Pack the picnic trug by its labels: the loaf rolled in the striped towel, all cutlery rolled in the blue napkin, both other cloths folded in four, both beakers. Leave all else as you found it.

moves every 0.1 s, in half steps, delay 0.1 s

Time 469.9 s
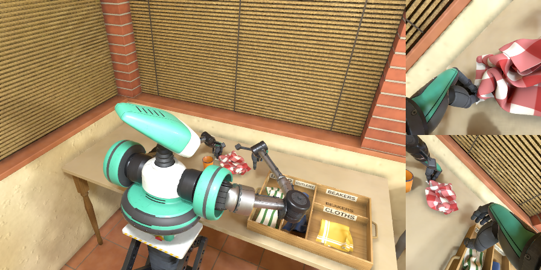C533 R570737540502600509527491596049t515515625i521579625m504579625r487580622l472582610e585701430 L525775610500600500441500419000t515464625i521450625m504452625r487453621l472451610e448715535

L498470498
L498470500
L500472498
L500476500
L500482500498500502500
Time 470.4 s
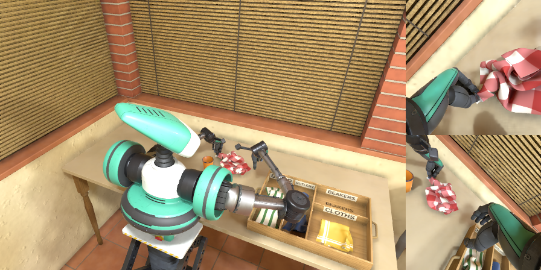C533 R570737540503600509527491596049t515515625i521579625m504579625r487580622l472582610e585701430 L525769610500600500441500419000t515464625i521450625m504452625r487453621l472451610e445716536

hold
hold
hold
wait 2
R500498498502500502500 L505490495502500498500
R503496496501502504500t500499500i500501500m500501500 L509480491502502498500
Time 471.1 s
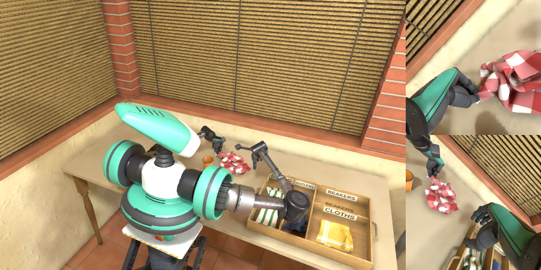C533 R570737540502600509527491596049t515515625i521579625m504579625r487580622l472582610e585701430 L525767610500600499441499419000t515464625i521450625m504452625r487453621l472451610e446715537

R503496494503504507500 L514470488502502498500
R503496494505504509500 L520462487502504498500
R505496493505504509500 L525456484504504499500
R507494491504504511500l500501500 L527452480505504497500
R506496491506504511500 L527452480505504497500
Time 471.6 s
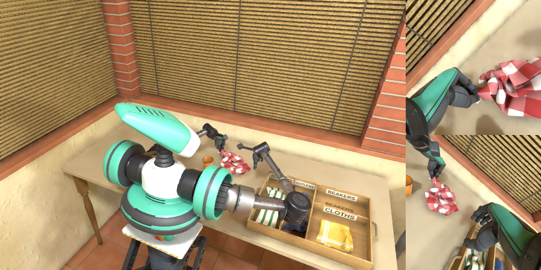C533 R570736539497599511531490595051t515514625i521580625m504580625r487580622l472582610e585700427 L529759607501600502439502421000t515464625i521450625m504452625r487453621l472451610e446714537

R506496491506504511500r500501500 L527450480503506496500
R505494493506504511500 L527450480503506496500
R505494493504504513500t500499500i500501500m500501500 L525448480505506497500
R506496491504506513500 L523450481505504497500
R506496491504506511500 L521448483505504497500
